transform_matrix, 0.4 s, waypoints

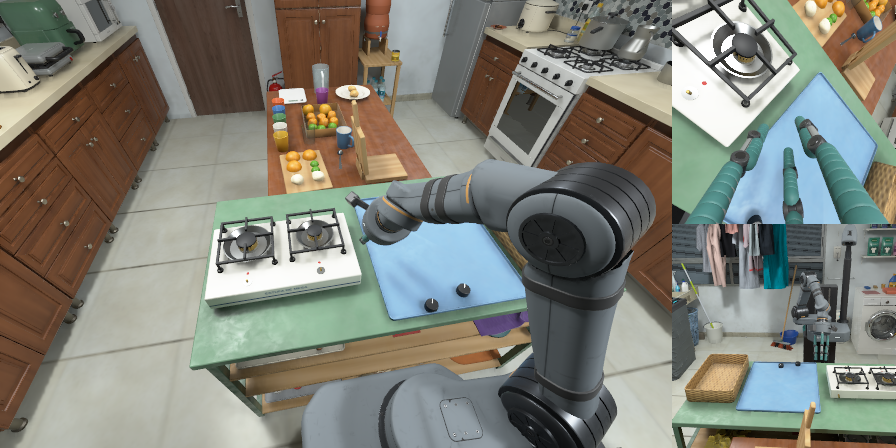R 499 -31 152, 53 -3 -85, 85 -1 53, 48. Base. Head -10 47. Camera 18 155 730, 67 -12 -73, -17 -98 0
matrix: 0.023 0.846 0.532 0.499 0.999 -0.005 -0.035 -0.031 -0.027 0.533 -0.846 0.152; gripper: 0.048
base: 0.000 0.000 0.000
head: -0.175 0.819

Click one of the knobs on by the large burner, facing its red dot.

matrix: -0.373 0.793 0.483 0.432 0.871 0.478 -0.113 -0.091 -0.320 0.378 -0.868 0.130
